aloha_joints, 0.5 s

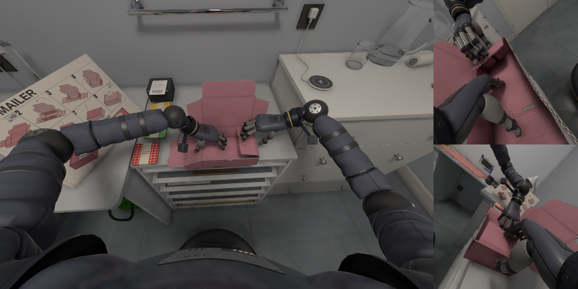R joints 35 36 -33 91 -80 76 116, 496 -113 857, -1 38 -93, -3 93 38, 60, tips 15 9 124, 21 84 125, 4 84 125, -12 85 122, -27 87 110. L joints 63 39 -84 101 78 -47 -22, 487 55 797, 5 1 -100, -20 98 0, 96, tips 16 12 123, 21 -104 125, 4 -106 125, -12 -107 121, -28 -103 103. Torso joints 654. Base. Camera 120 4 1355, 57 3 -82, 6 -100 0
[1.101, 0.689, -1.458, 1.761, 1.361, -0.829, -0.387, 1.00, 0.016, 0.012, 0.123, 0.021, -0.104, 0.125, 0.004, -0.106, 0.125, -0.012, -0.107, 0.121, -0.028, -0.103, 0.103, 0.608, 0.628, -0.574, 1.592, -1.397, 1.320, 2.018, 0.63, 0.015, 0.009, 0.124, 0.021, 0.084, 0.125, 0.004, 0.084, 0.125, -0.012, 0.085, 0.122, -0.027, 0.087, 0.110, 0.654, 0.000, 0.000, 0.000]

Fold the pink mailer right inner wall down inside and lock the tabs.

[1.104, 0.673, -1.476, 1.739, 1.359, -0.861, -0.384, 0.91, 0.015, 0.012, 0.123, 0.021, -0.106, 0.124, 0.005, -0.098, 0.127, -0.012, -0.107, 0.122, -0.028, -0.104, 0.102, 0.669, 0.593, -0.644, 1.538, -1.438, 1.390, 1.976, 0.49, 0.015, 0.016, 0.124, 0.021, 0.076, 0.125, 0.004, 0.078, 0.125, -0.012, 0.077, 0.122, -0.027, 0.081, 0.109, 0.653, 0.000, 0.000, 0.000]
